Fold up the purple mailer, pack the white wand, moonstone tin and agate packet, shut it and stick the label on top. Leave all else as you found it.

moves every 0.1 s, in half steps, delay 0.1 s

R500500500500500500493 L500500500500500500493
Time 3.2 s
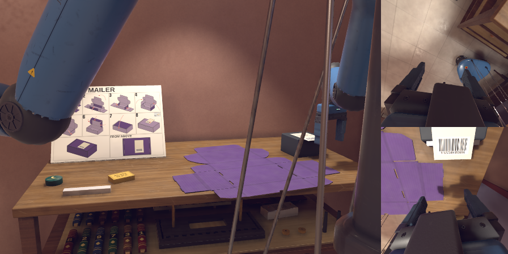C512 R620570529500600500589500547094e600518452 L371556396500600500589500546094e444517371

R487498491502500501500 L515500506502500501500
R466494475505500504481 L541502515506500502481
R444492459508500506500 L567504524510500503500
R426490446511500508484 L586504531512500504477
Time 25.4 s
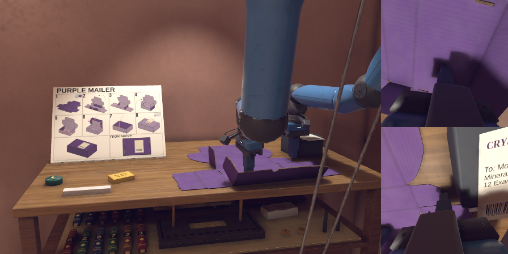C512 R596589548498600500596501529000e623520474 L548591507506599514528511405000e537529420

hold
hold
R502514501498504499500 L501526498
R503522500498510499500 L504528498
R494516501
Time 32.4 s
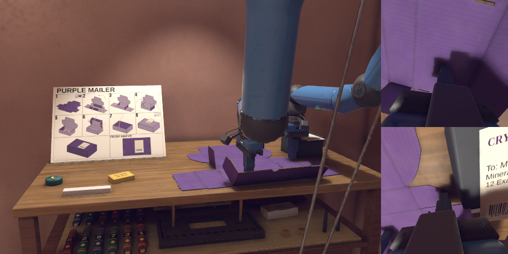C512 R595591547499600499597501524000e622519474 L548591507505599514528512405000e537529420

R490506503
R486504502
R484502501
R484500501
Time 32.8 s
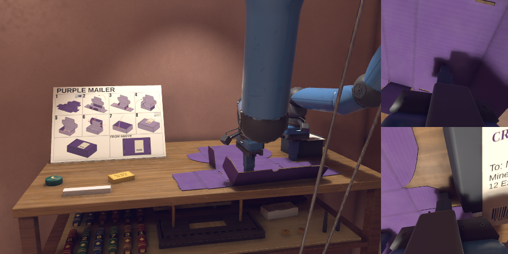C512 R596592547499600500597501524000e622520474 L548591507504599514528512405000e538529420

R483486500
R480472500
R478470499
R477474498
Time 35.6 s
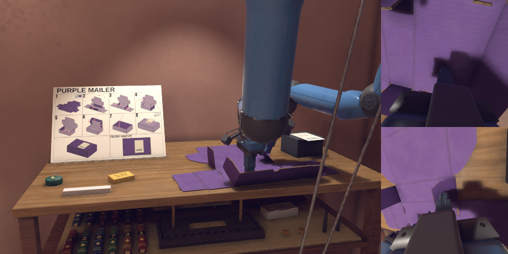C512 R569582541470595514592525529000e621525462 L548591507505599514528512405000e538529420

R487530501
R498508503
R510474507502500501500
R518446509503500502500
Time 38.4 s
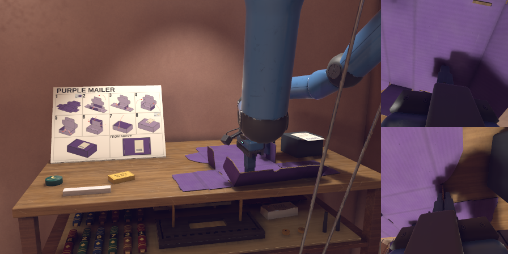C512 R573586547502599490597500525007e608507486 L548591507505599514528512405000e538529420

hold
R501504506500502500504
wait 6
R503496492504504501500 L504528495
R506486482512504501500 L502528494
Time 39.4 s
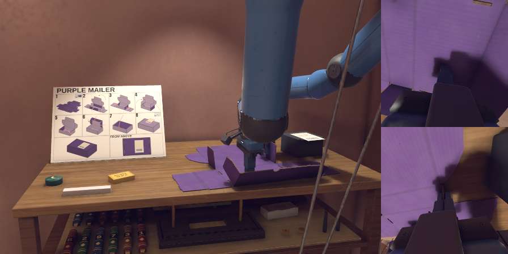C512 R574586547502599490597500526007e608507486 L548591507505599514528512405000e538529420

R506482472513502502500
R506482468512500504500
R504486464509500504500
R503490462509498504500
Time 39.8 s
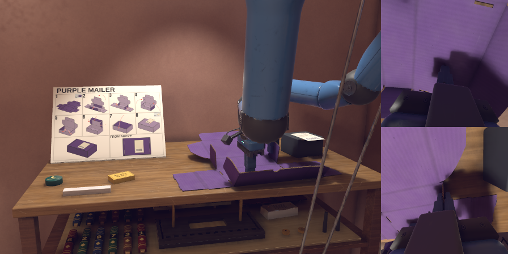C512 R576583543500600503597499524007e614519472 L549591506506599513528511405000e538529419

R501496461509498504504
R502500460509498504500
R502508460510498503500
R502514460510496503500
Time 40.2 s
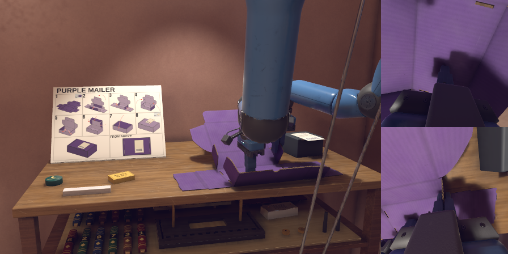C512 R578581536497599514597499523008e620526459 L549591506506599513528511405000e538529419

R502522460509496504500
R503528462509496504500
R502536467510496503500
R501542471510496503500
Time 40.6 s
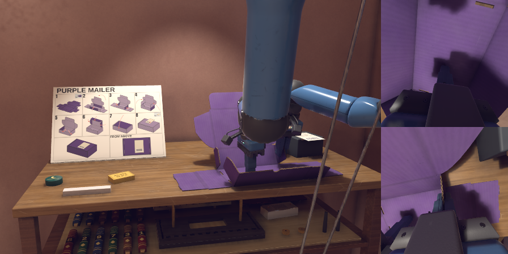C512 R579582529494596527597500523008e626530447 L549591506506599514528512405000e538529419

R501548476510496503500
R499550482509496501500
R496540492
hold
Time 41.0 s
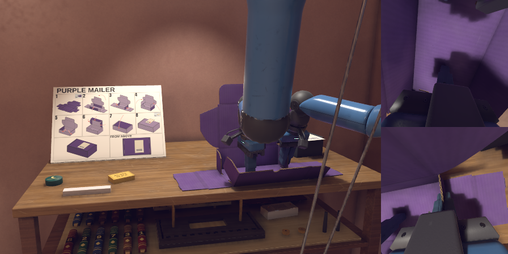C512 R581587523491592538597500523008e632532437 L549591506506599515528513405000e538529419

hold
L497522498
L494492501497502498500
L489456505497504498510
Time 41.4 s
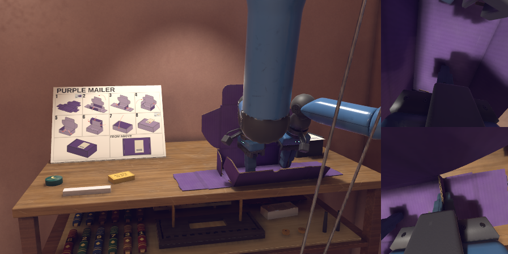C512 R581588522491592538597500523007e633532437 L549591506506599515528512405000e537529419

L486426512500504497507
R498516499498498499500 L484418508500504497526
L479430492498504496500
L473446480498502496539
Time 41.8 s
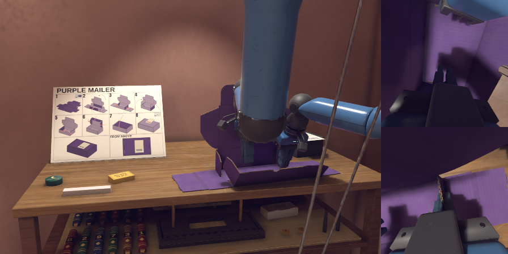C512 R580589523491592537597500524007e632532437 L546578507508599513526511404010e537529420

L467460474499500494500
R501516498 L466468468498502493540
L459480458496502492540
L453492446496500492540
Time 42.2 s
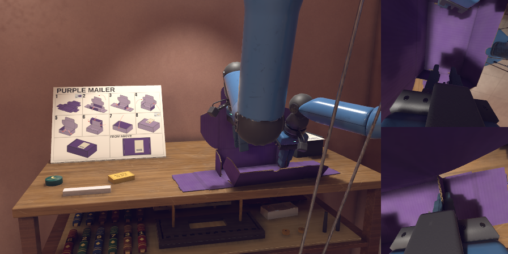C512 R580589523490592537597500524007e632532438 L540567501512598512524509403036e535530417

L453504443496500492532
L458516449494500491500
L474532471
L489538495
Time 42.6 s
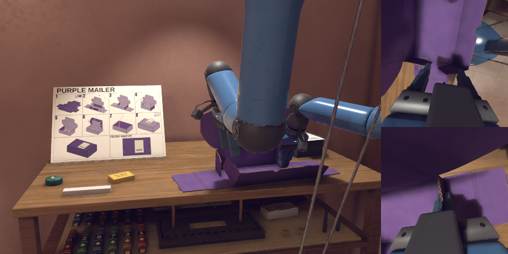C512 R580589523490592537597500524007e632532438 L530568489519598510525505403074e533532408

L495524516
L493506530
L491500536
L491502536
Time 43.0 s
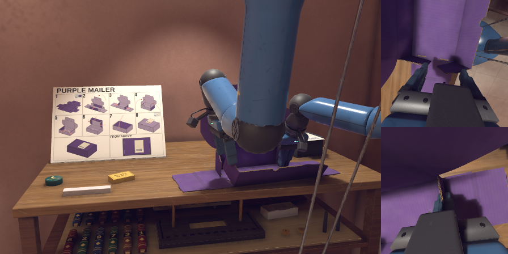C512 R580589523491592537597500524007e632532438 L528572491520598509525504403080e533531409

L492504534
L492508531500500500496
L493510530
L493512530500500500488
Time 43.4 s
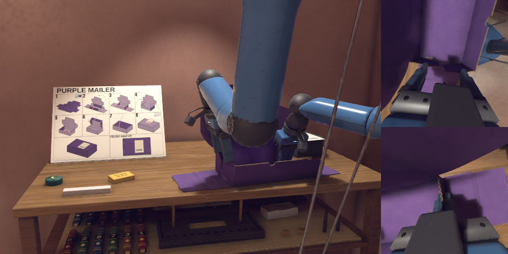C512 R580589523491592537597500524007e632532437 L526573498520598508525503403080e531530416

L495512524
L495512516502500501492
L499516509
L498518506
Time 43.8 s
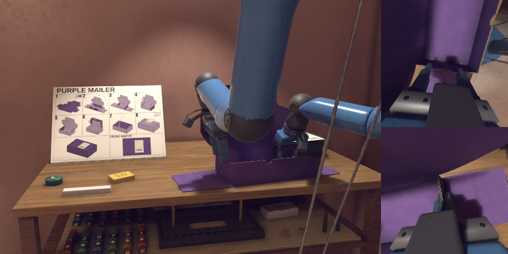C512 R580589523491592537597500524007e632532438 L525575502520598508525503403063e530529420

L498518506
hold
hold
R500510500500500500490
R498502503500500500519
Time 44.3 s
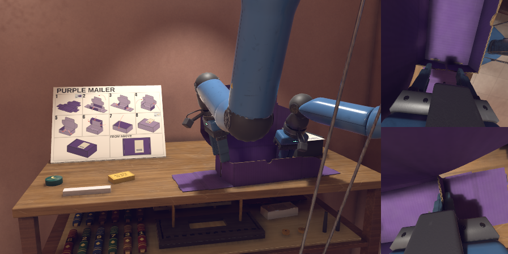C512 R580589523490592537597500524007e632532438 L525575502520598508524503403063e530529421

hold
hold
hold
hold
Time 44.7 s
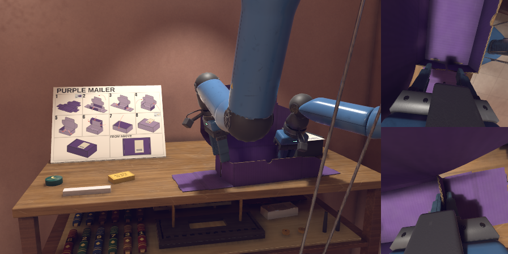C512 R580589523491592537597500524013e632532438 L525575502520598508524503403063e530529421

hold
R498496503
R501462496497496498500
R504426488491494499494
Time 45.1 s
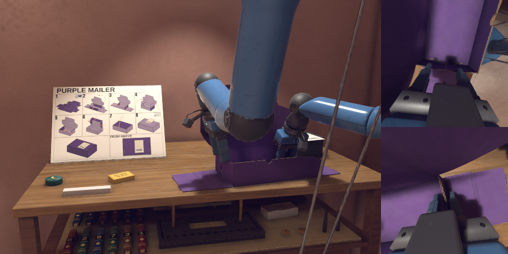C512 R580587523490592537597500525026e632532438 L525575502520598508524503403063e530529421

R511412475489494502500
R517418463488496506482
R531448441484496508500
R545478421480494510477
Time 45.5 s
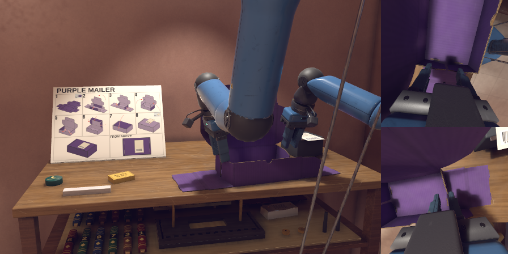C512 R583568515486595529596505528016e634532436 L525575502520598508524503403063e530529421

R552502412479496509500
R554516413478498506500
R545538431478498503500
R534558458478498499500
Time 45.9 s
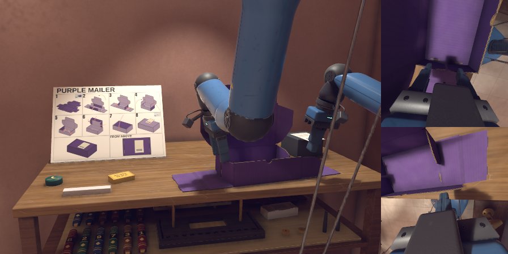C512 R595569496480597514594516530000e643532422 L525575502520598508524503403063e530529421

R518560503484500498500
R503550547490500497500
R486528569
R473510574
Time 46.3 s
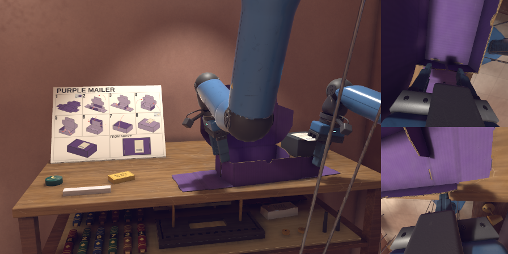C512 R598581498481598504594518528000e641532422 L525575502520598508524503403063e530529421

R451502561
R432500539
R423498510 L500518500
R423498486
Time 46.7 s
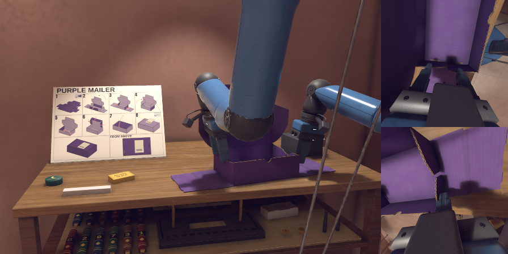C512 R587581509482598504595517528000e635532436 L525575503520598509525504403062e530529421

R433500466
R452500457
R476502468
R496502492
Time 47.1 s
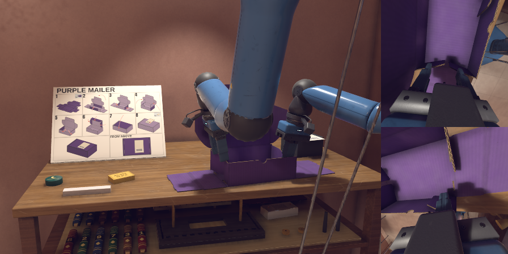C512 R575581502481598504594517529000e633532437 L524575503520598509524504403062e530529421

R516498526506500502500
R528492553514500505500
R539474551520500507500
R548456540521500505500
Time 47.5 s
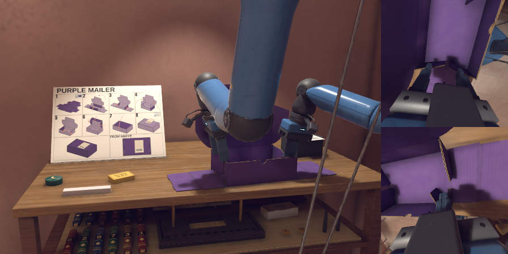C512 R579579508479597511594517530000e634532436 L524575503520598509524505403062e530529421

R559454531513502499500
R571464532505502494500
R584488537495502486500
R594510544487502483500
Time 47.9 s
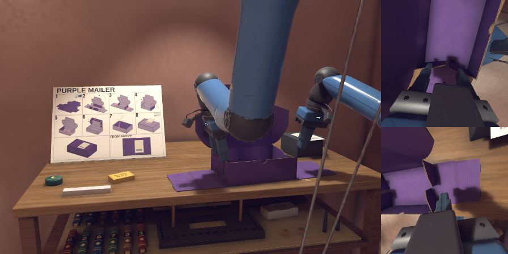C512 R593570515480596519594514530000e637532433 L524575503519598510524505403062e530529421

R595528547483502483500
R590540546483502483500
R586550545483502483500
R576554541482502484500
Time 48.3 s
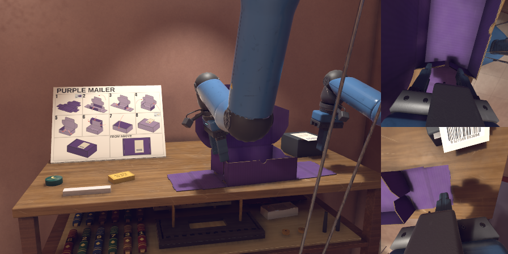C512 R614577525492599507596506528000e635531442 L524575503519598509524505403062e530529421

R544560525487500491500
R512562511
R498540503500500497500
R497514500
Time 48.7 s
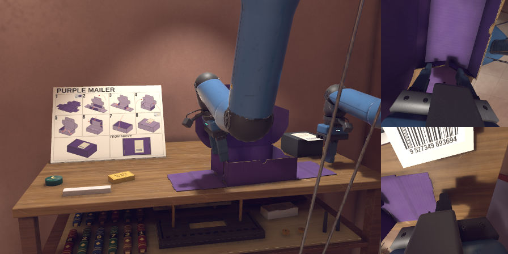C512 R622589529498600500596502527000e635530451 L524575503519598509524505403062e530529421

hold
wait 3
R499500502
R497500500
R497500500
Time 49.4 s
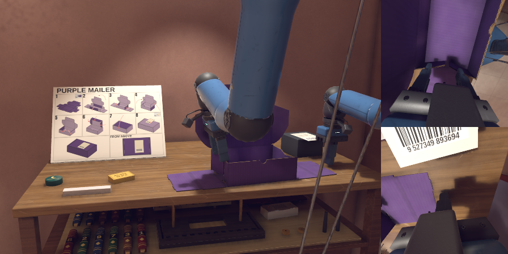C512 R622590529498600500596502527000e635530450 L524575503519598510524505403062e530529421

hold
hold
R490512500500502500500 L496520495
R482522497500504500500 L492522494
R482516497 L488524493
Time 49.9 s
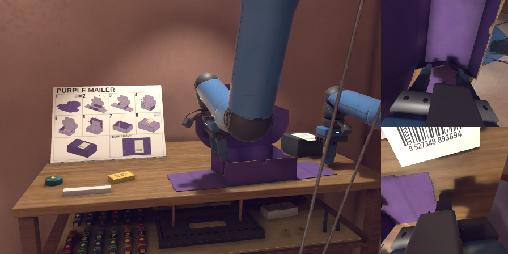C512 R621591529498600500596502527000e635530450 L524575503520598510524505403062e530529421

R484506498 L485526494
R481504499
R480504497 L489526495
R481502499
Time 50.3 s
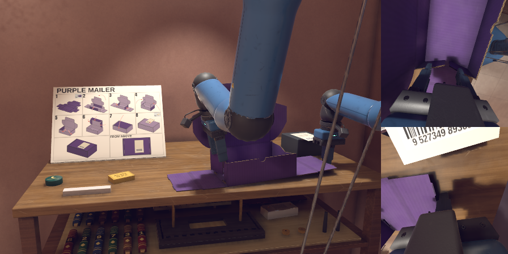C512 R619592528498600500597501526000e634530450 L523575503520597510525505403061e529529421

R486498499
R489486502
R486470502
R480460500502500504500
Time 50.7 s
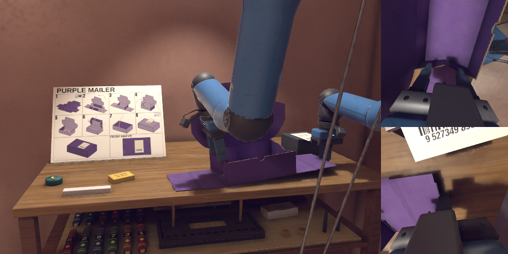C512 R617591527498600500597501525000e634530449 L523575503520597510525504403061e529529421

R477458498505500506500
R471460496509500509500
R466462495510498510500
R462466494509498511500
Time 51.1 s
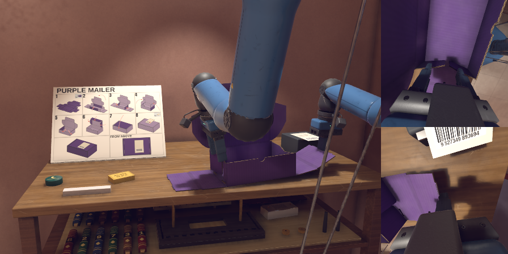C512 R614582526494600504597505525000e634531447 L523575503520597510525505403061e529529421

R464474496506498512500
R495496504501498513500
R532518514495498516500
R549536518493496520500
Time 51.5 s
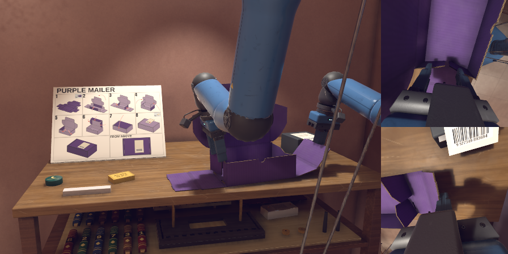C512 R609577525485599508596512526000e635531444 L523575503520597510525505403061e529529421

R545546516495496521500
R522554511495498521500
R496554505496498519500
R489532502497498510500
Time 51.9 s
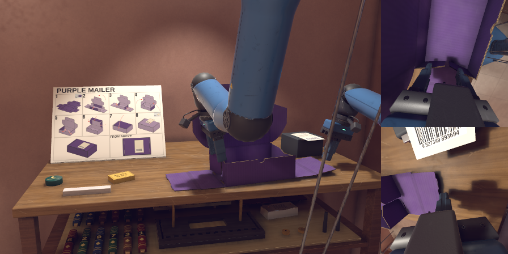C512 R618587528469595502592529527000e637531447 L523575503520597510525505403061e529529421

R493510500
R494502501500500500500
hold
hold
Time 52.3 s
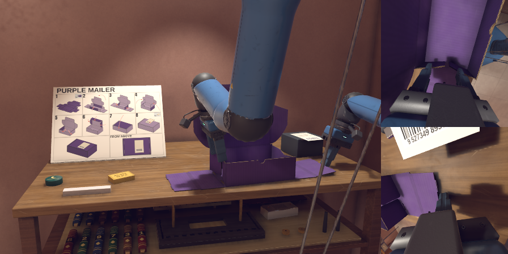C512 R617591527464593501590534528000e638531448 L523575503520597510525505403061e529529421

R497502500498502489500 L498526496
R497504498497504478500 L501526496
R497506498496504475500
R496504499497502478500
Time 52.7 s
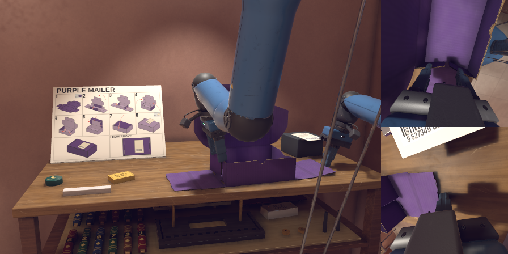C512 R617591527472596501593527526000e637531447 L523575503520597510525505403061e529529421

R490502500
R486500499498500499500
R486494499501500508500
R483488500504498515500
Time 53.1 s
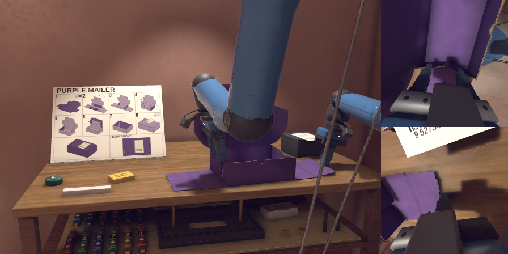C512 R616592526481598499595518525000e636531448 L523575503520597510525505403061e529529421

R477484498505498524500 L501526496
R470482498506496529500
R462474494508494530500
R453464490507494528510
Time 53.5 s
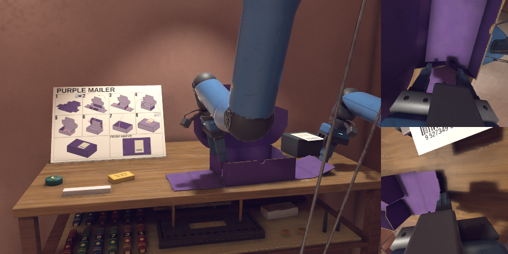C512 R614587526467594504591531526000e637531445 L523575503519598510525505403061e530529421

R441450489509496521507
R436436493512498511522
R432434495516498505500 L498526496
R429442495519500501540
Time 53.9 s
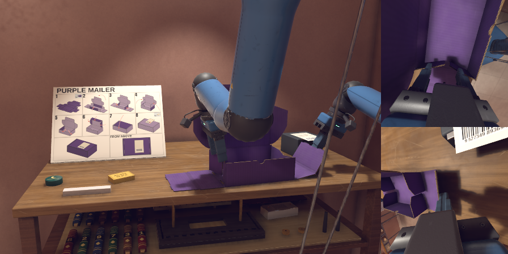C512 R603576524454588510585541531000e637532439 L523575503520598510524505403061e529529421

R432458498521502498540
R436476500522504494540
R436492500521506488540
R438504497519508484540
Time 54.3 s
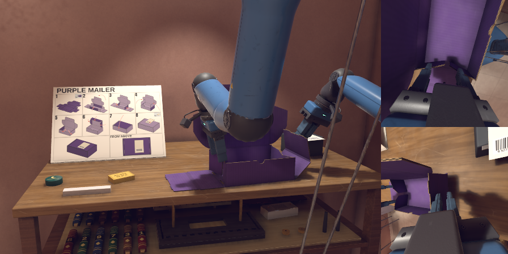C512 R590566522456586525587534536022e637532433 L523575503520598510525505403061e529529421

R445516497518512479534
R454526496516516475508
R459534495510514473500
R465536497506512475476
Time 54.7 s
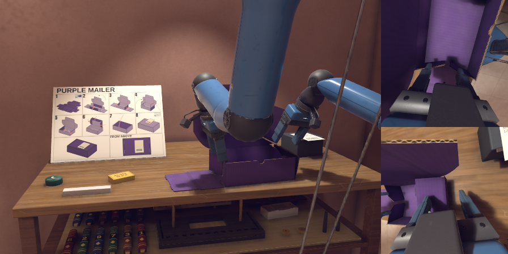C512 R578568520473587540594515531071e637532432 L523575503520597510525505403061e529529421

R473540500503510482500
R482546504500506490478
R494566508498502493500
R506564509498500496480
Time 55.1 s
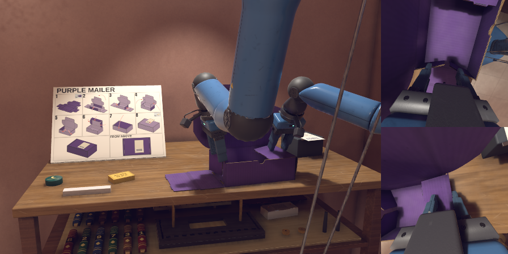C512 R573575519488588545597501525033e633532435 L523575503520598510525505403062e529529421

R514556505496500499500
R510572503493500500490
R510576503 L497520498
R493508512498500499500 L492508511498500499500
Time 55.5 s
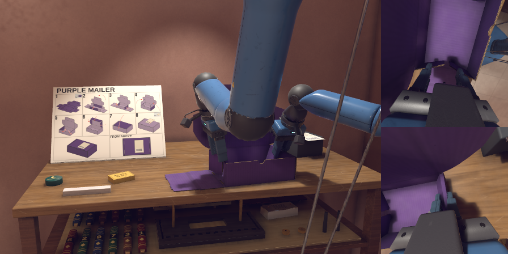C512 R574578520488588546597501525017e633532435 L523575503519598510525505403061e529528421

hold
hold
hold
R499508502
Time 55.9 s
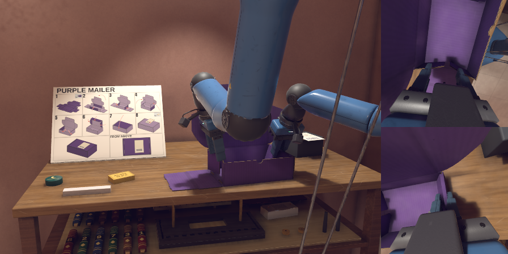C512 R573578521488589545597501525016e633532435 L522575504520597510525505403062e529529422

R499508502501500498490
R499502502500500500500
hold
hold
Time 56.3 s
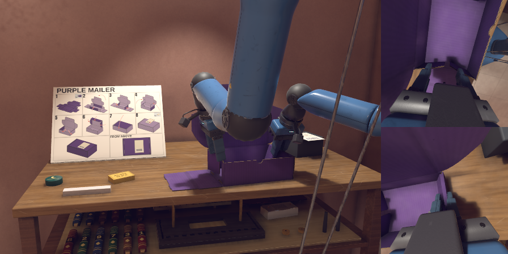C512 R573578521487588545597501525016e633532435 L522575504520597510525505403062e529529422

R499502502
R499500502500500500500
hold
hold
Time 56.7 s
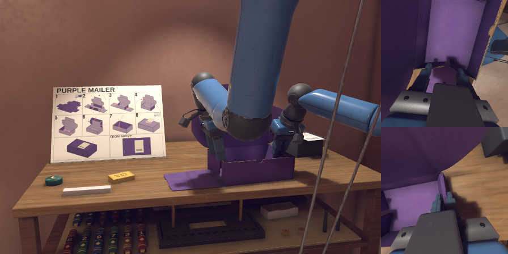C512 R574578521486588544597503525015e634532435 L522575504520597510525505403062e529529422

hold
R499502502501500498510
R499502502501500498509
hold
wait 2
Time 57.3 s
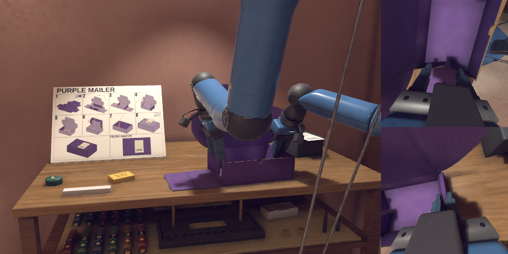C512 R574578521486588544597503525017e634532435 L522575504520597510525505403062e529529422

R502502501
R502504501498500499506
R499518502499500494500
R496536505499500494508
